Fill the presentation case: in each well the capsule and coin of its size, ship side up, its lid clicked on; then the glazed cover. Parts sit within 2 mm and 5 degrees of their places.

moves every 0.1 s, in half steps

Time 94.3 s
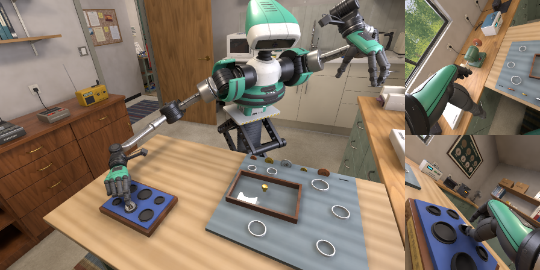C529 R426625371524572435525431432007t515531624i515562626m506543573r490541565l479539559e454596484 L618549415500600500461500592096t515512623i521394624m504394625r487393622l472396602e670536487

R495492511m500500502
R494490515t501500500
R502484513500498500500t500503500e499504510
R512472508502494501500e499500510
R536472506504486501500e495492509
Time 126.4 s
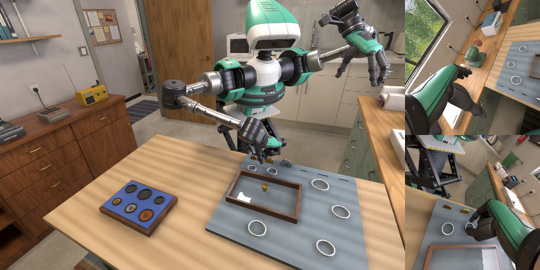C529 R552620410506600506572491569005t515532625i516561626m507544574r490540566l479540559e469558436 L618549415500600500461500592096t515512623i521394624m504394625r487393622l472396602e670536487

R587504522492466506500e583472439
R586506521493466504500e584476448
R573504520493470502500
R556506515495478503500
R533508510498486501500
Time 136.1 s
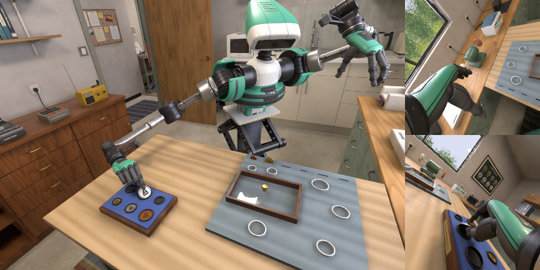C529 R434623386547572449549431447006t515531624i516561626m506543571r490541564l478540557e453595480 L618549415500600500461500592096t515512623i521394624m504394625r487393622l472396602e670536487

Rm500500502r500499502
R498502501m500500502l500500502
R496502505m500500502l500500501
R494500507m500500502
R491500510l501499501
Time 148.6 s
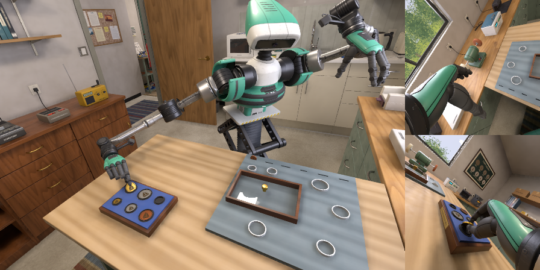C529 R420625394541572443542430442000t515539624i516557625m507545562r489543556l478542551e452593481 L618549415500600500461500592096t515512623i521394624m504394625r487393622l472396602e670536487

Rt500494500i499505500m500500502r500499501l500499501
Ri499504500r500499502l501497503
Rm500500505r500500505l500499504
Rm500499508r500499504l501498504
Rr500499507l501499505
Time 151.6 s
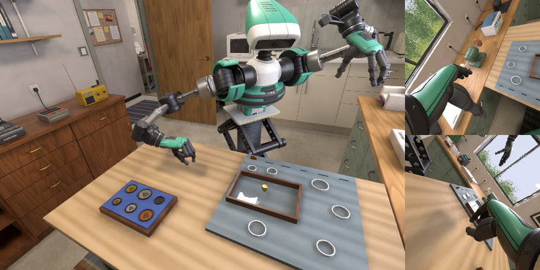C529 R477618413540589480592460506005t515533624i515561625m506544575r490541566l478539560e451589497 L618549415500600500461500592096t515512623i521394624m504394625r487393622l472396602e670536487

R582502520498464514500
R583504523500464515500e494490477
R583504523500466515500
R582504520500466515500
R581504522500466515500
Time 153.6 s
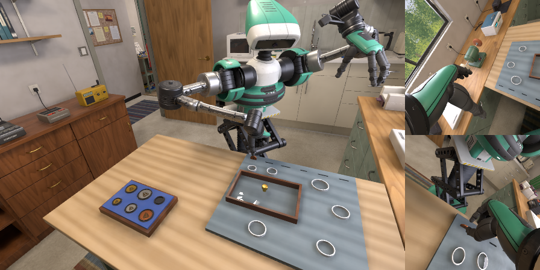C529 R545625431500600500548500588005t515533624i515561625m506544575r490541566l478539560e463561442 L618549415500600500461500592096t515512623i521394624m504394625r487393622l472396602e670536487

hold
R500516500
R499530502
R499530502
R499522502500498500500
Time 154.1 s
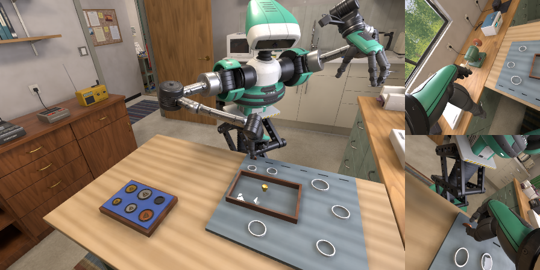C529 R545630431500600500548500588005t515533624i515561625m506544575r490541566l478539560e464562441 L618549415500600500461500592096t515512623i521394624m504394625r487393622l472396602e670536487

R500514500
R500508500
hold
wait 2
R498502499t500505500i501496500
hold
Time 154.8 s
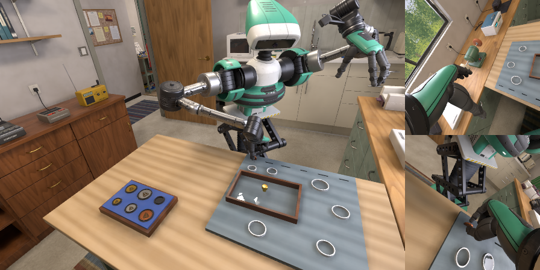C529 R545631431500600500547500588002t515535625i516559625m506544575r490541566l478539560e464562441 L618549415500600500461500592096t515512623i521394624m504394625r487393622l472396602e670536487

R498502499t500505500i500496500
Rt500505500i500496500
Rt500505500i500496500
Rt500505500i501495500
R500498500t500503499i501497499m500500499
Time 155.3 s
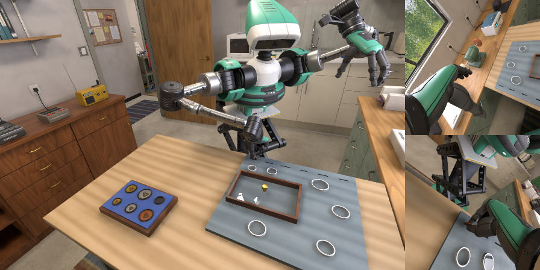C529 R545631431500600500547500588000t515540625i516556626m506544575r490541566l478539560e464562441 L618549415500600500461500592096t515512623i521394624m504394625r487393622l472396602e670536487

R500492500t500507497i501493497m501500497r500500498l501501498
R498474499500502500500t501511495i502489495r500500497
R491458495501508498500m500500497l501501497
R470462483500518492500t501511496i502489496m500500497r500500497
R448478472501530488500m500500497r500500497l501500498
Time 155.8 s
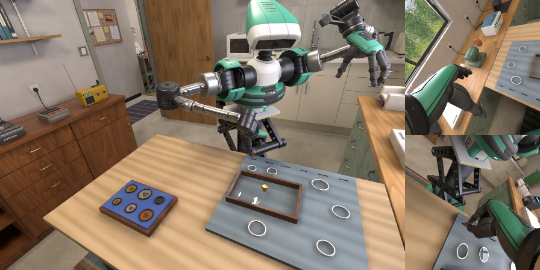C529 R540623428504600500555498583000t515541624i517555625m506544570r490541562l479540556e460563447 L618549415500600500461500592096t515512623i521394624m504394625r487393622l472396602e670536487

R436488464502534486500m500500497r500500497l500500498
R434494464502534486500
R434496464502536486500t502511496m500500497r500501497l500500498
R436498464502536486500e478534568
R434498462502536486500m500500497r500501497l500501498
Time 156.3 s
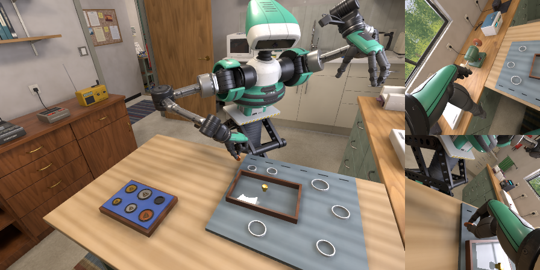C529 R523621419518598498578487561000t515541624i517554625m506544566r490541559l479540553e450571467 L618549415500600500461500592096t515512623i521394624m504394625r487393622l472396602e670536487

R434500462502536486500
R434500464502534486500m500501498r500501498l500501498
R436500464502534486500
R436502464502536486500e497520537
R434502464502536486500e499520531
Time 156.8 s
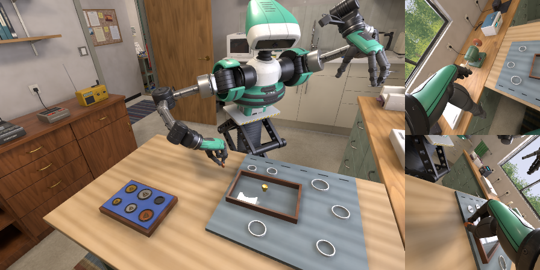C529 R506620409530595492591474532000t515541624i517554625m506545563r490542556l478541551e448577479 L618549415500600500461500592096t515512623i521394624m504394625r487393622l472396602e670536487

R434502464502536486500e500518527
R434502464501536488500e501516525
R435502466502536486500e501514523
R435504466502534486500e502512515
R436504464502534486500e502512513
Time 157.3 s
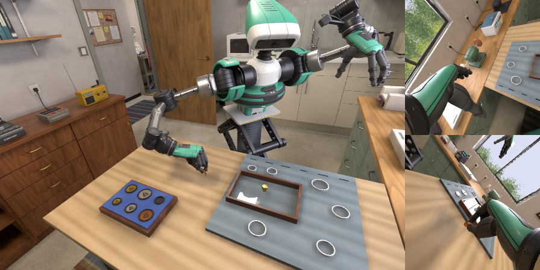C529 R490620400538591484592462504000t515541624i517554625m506545563r490542556l478541551e448581485 L618549415500600500461500592096t515512623i521394624m504394625r487393622l472396602e670536487

R436504464501536488500
R436504464501536488500
R436504464500536485500
R435506466500536485500
R435506466502536486500
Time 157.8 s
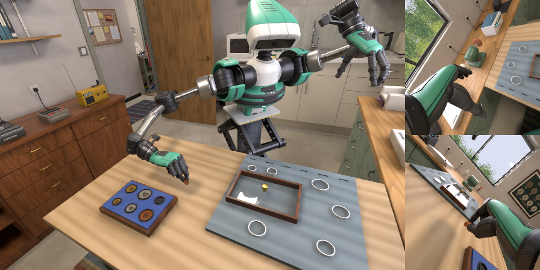C529 R471620389543585471581449471000t515541624i517554625m506545563r490542556l478541551e449584487 L618549415500600500461500592096t515512623i521394624m504394625r487393622l472396602e670536487

R437504465502536486500
R437506465502536486500
R437508467501536488500e507526496
R437508467500534487500e511532493
R446510471500530487500t503511496m500500499r500501499l500501500e511528493
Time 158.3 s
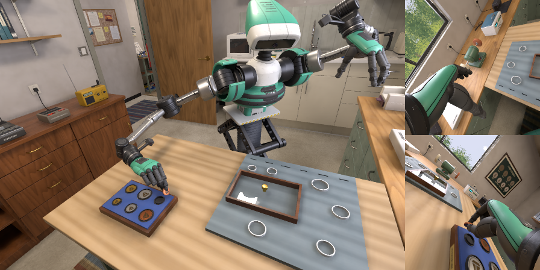C529 R454621380543580458561440448000t515541624i517554625m506545563r490542556l478541551e450589485 L618549415500600500461500592096t515512623i521394624m504394625r487393622l472396602e670536487

R459510477501526490500e510526495
R477506487e509518498
R493504496500506500500
hold
hold
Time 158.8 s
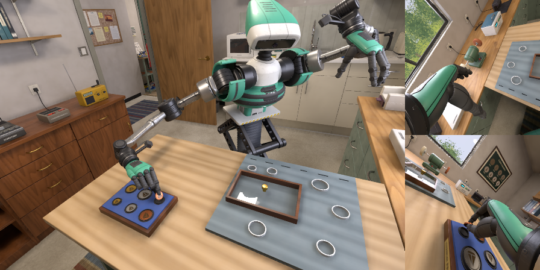C529 R450622377542579455553438442000t516541624i517554625m506545563r490543556l478542551e452593484 L618549415500600500461500592096t515512623i521394624m504394625r487393622l472396602e670536487

hold
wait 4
R498510501503500503500
R496518501505500504500
R496518499503500503500
R501512498
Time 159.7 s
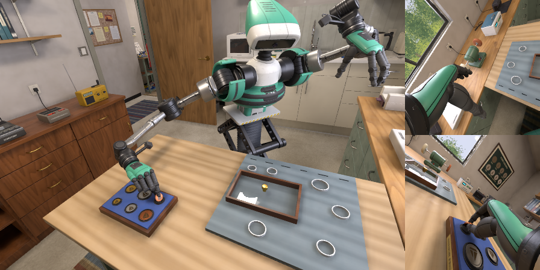C529 R449625378540581457555441441000t516541624i517554625m506545563r490543556l478542551e452592484 L618549415500600500461500592096t515512623i521394624m504394625r487393622l472396602e670536487

R503508497
R506506495
hold
hold
R501502498
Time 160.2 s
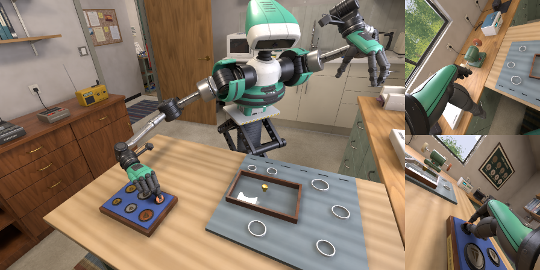C529 R450626377540581457555441441000t516541624i517555625m506545563r490543556l478542551e452593483 L618549415500600500461500592096t515512623i521394624m504394625r487393622l472396602e670536487

hold
Rt502508497i501492497
Rt500503499i500497499
R500502500t500499500i500501500
Rt500499500i500501500
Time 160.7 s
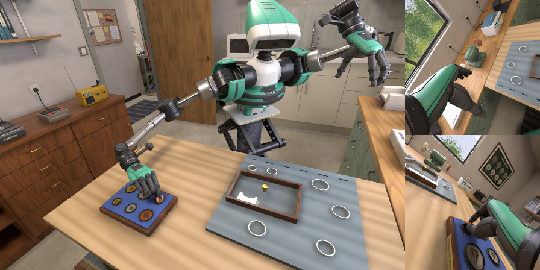C529 R450626377540581456555441441000t516540624i517555625m506545563r490543556l478542551e452593483 L618549415500600500461500592096t515512623i521394624m504394625r487393622l472396602e670536487

Rt500498500i500502500
Rt500498500i500502500
Rt500495500i499505500m500500502r500499501l500499501
Rt500495500i499504500m500501504r500499502l500500503
Rm500499504r500498506l500499504
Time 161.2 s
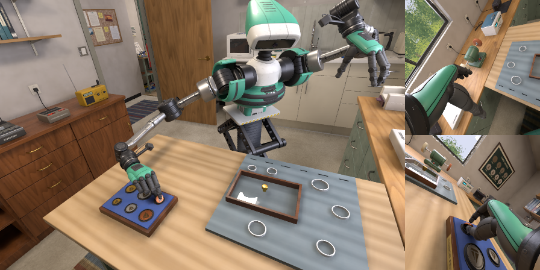C529 R450626377540581456555441441003t516535624i516560625m506545565r490542557l478542552e452593483 L618549415500600500461500592096t515512623i521394624m504394625r487393622l472396602e670536487

Rm500498507r500499504l501498506
Rm500499504r500497504
Rt499499500m500501504r500498503l500500502
R500500500m500500502r500499503l500500502
R501496498t499498501m500500502
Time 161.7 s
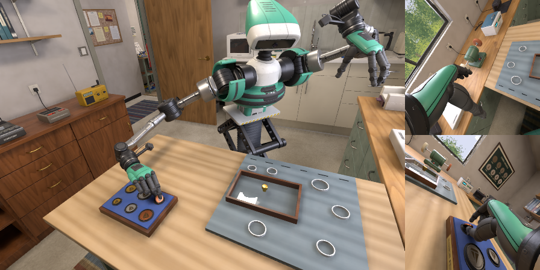C529 R450626377540581456555441441005t515533624i516561625m507544572r490539563l478540558e452593483 L618549415500600500461500592096t515512623i521394624m504394625r487393622l472396602e670536487

R500494500m500500502r500501503l501499502
R499492504m500500502r500501501
R496490505t500501500r500501501
R493490508
R491488508502500501500
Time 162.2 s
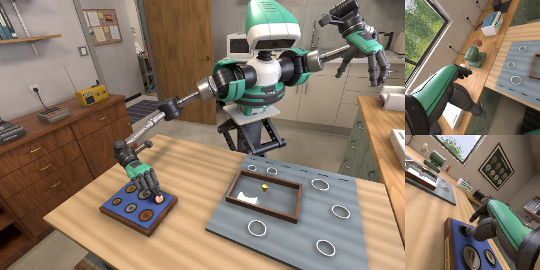C529 R449623377540581456555441441006t515532625i516561625m507544574r490540566l479539560e451592484 L618549415500600500461500592096t515512623i521394624m504394625r487393622l472396602e670536487

R493480502507502504500
R495472494512506510500
R492474483519510514500
R487478475524512518500
R482484468524512518500
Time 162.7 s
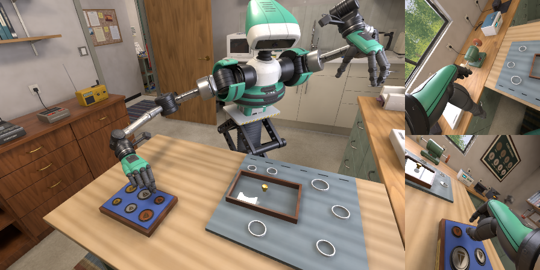C529 R446617375530589466555455430005t515532625i516561625m507544574r490540566l479539560e449584483 L618549415500600500461500592096t515512623i521394624m504394625r487393622l472396602e670536487

R483490466524512518500
R481494465524512518500
R481496465525512520500
R483498466525512520500
R483498466523512519500
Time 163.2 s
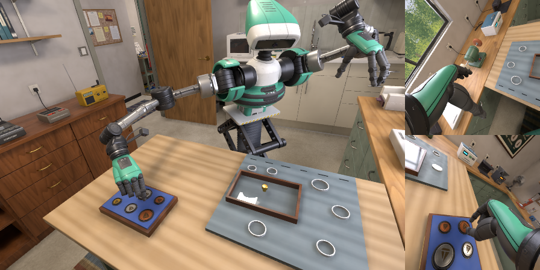C529 R441615367512598486552482417005t515532625i516561625m507544574r490540566l479539560e449572470 L618549415500600500461500592096t515512623i521394624m504394625r487393622l472396602e670536487

R482500468522512517500
R483500472520510516500
R489500482513508512500
R496502493
hold
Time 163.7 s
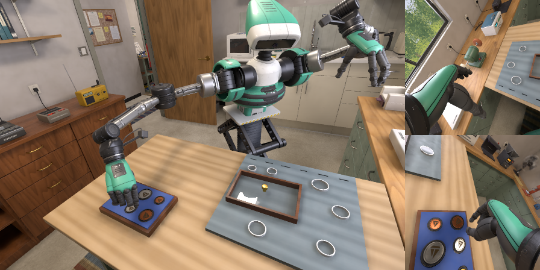C529 R437615361500600500547500411005t515532625i516561625m507544574r490540566l479539560e453567459 L618549415500600500461500592096t515512623i521394624m504394625r487393622l472396602e670536487

hold
hold
hold
Rt500499500i499503501
Rt500490501i498513502
Rt500474502i499528502
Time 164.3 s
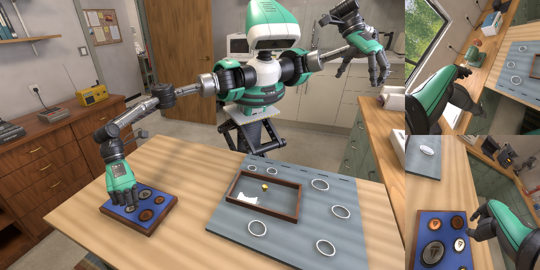C529 R437615361500600500547500411016t515526626i515570627m507544574r490540566l479539560e452567459 L618549415500600500461500592096t515512623i521394624m504394625r487393622l472396602e670536487

Rt500463499i499536498
Rt501468497i501530496
Rt501480496
Rt500491498
hold
hold
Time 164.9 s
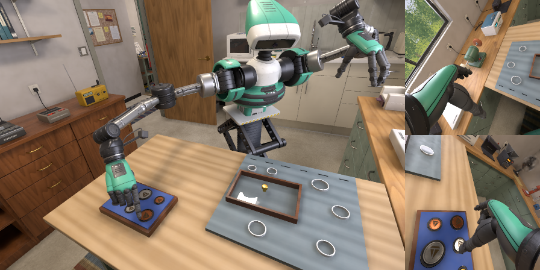C529 R437615361500600500547500412071t515488623i515605624m507544574r490540566l479539560e452567459 L618549415500600500461500592096t515512623i521394624m504394625r487393622l472396602e670536487

R522500496t500511501i500495501
R546498493i500490501
R572498490t500512501i500487501
R588500486t500509497i500486493
R598504485t500511491i500487487
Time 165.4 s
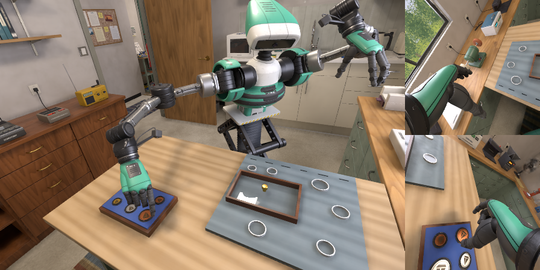C529 R448614360500600500547500411053t515501624i515592625m507544574r490540566l479539560e452568461 L618549415500600500461500592096t515512623i521394624m504394625r487393622l472396602e670536487

R603504485i500495493
R603506485t500502495i500498495
R603508485t500502496i500500499
R603510485t500503499i500496498m500499499r500500499l500500499
R605510485t500501497i500500499m500499500r499500500
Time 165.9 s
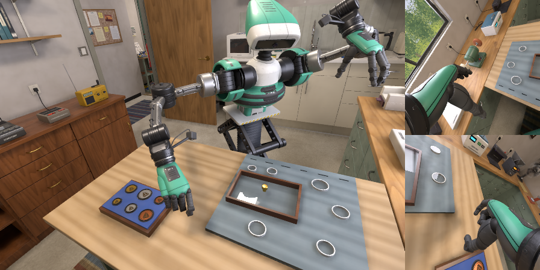C529 R478616354499600500546500411036t515511614i515582614m507544574r490540566l479539560e453566458 L618549415500600500461500592096t515512623i521394624m504394625r487393622l472396602e670536487

R603510485t500501500i500498500
R601510484t500504499i500496499m500500498r500500499l500500498
R600514486t500500498i500501499m500500501r500500501l500500501
R602516486l500500501e525488457
R600520486r500500501e533484453
